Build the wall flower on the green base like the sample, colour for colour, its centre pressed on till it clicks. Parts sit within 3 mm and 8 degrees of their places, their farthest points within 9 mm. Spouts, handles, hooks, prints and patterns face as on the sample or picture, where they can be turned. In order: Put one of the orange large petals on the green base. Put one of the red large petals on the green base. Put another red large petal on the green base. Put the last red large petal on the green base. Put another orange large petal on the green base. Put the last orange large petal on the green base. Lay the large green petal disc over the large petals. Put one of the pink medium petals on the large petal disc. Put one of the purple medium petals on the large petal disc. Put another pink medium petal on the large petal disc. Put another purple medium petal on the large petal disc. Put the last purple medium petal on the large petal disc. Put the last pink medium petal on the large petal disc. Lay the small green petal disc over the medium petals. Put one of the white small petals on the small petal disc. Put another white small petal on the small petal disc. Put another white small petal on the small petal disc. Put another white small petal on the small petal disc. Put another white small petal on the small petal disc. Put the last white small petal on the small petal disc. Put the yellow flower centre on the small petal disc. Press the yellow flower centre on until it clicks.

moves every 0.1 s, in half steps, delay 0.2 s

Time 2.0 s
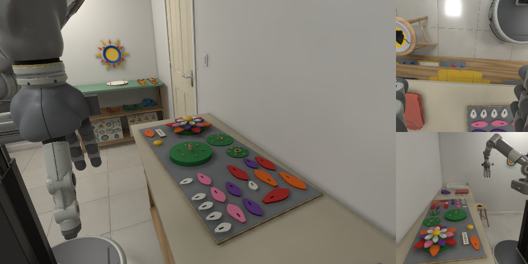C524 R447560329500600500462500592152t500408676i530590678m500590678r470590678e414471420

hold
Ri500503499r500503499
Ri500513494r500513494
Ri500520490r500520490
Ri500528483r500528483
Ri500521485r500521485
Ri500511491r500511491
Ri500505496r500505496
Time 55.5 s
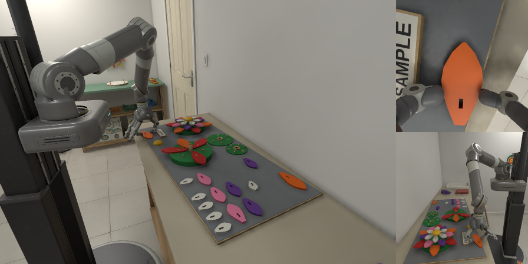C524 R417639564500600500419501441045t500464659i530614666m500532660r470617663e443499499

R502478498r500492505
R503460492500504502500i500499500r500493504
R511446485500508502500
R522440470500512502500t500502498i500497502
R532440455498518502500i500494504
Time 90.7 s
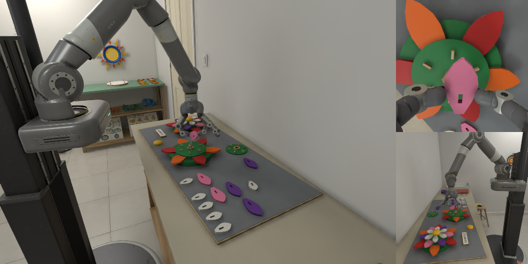C524 R490618509503599489600496499036t500467658i530619662m500527660r470614665e446469474

R490538527502504500500e510530521
R497528512e507522513
R498514504e504510506
Re502502500
hold
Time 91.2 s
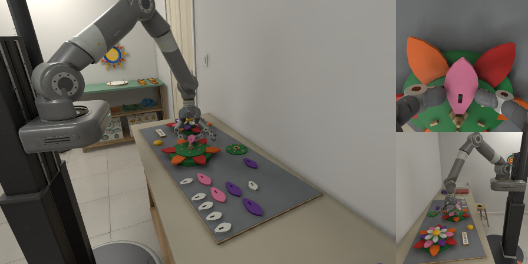C524 R488626514503599490600497497036t500467658i530619662m500527660r470614665e447476480

hold
R502502498
R502504496
R502506496500502500500
R502506498
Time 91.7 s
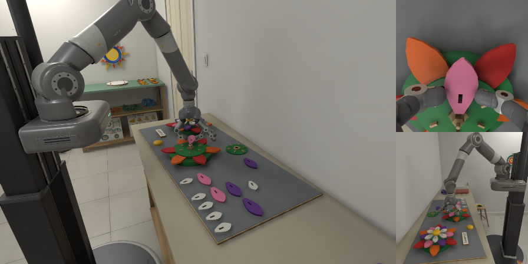C524 R489626514503599490600496497036t500467658i530619662m500527660r470614665e448476480

R500506500
R500506500
R498504500
R496502500
R498502498
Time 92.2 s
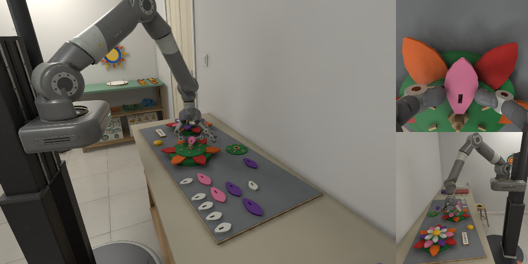C524 R488628514503599490600496496036t500467658i530619662m500527660r470614665e448477481

R500504498
R502506498
R502506500
R500506500
R500504500
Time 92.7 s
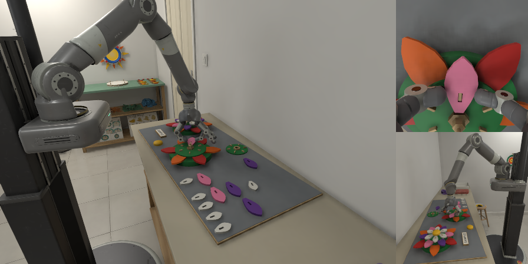C524 R488629513503599490600496496036t500468658i530619662m500527660r470614665e448478481

R500502500
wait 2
Rt500501500m500499500
Rt500500501m500499500
R500500500t500498500m500502500
Rt500497500m500503500
Rt500495500m500505500
Rt500498500i500502498m500505500r500504497
Ri500504497r500507495
Ri500504496r500508494
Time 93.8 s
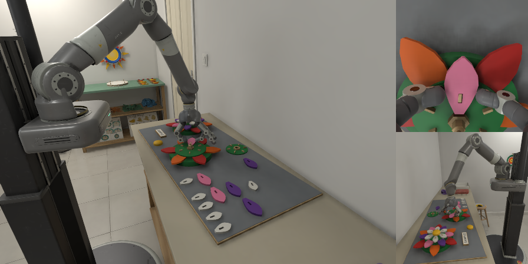C524 R488629513503599490600496496043t500464658i530619662m500530660r470614665e449478481

R500496500i500503497r500506495
R500490500i500503497r500503497
R504486496500498500500
R511486491r500503497
R525484486502496500500i500505496
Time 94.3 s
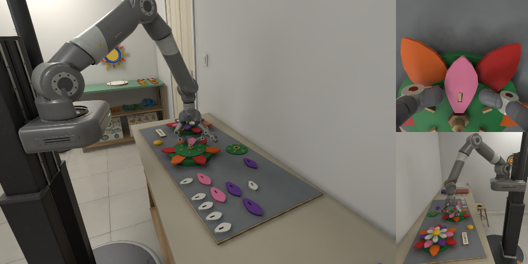C524 R489628513503599490600496497046t500464658i530621660m500533660r470621660e448477480

R542478476502492500500
R561474465504488500500i500503497
R578476453506484499500r500504496
R592484444508482501500
R601494439508480501500
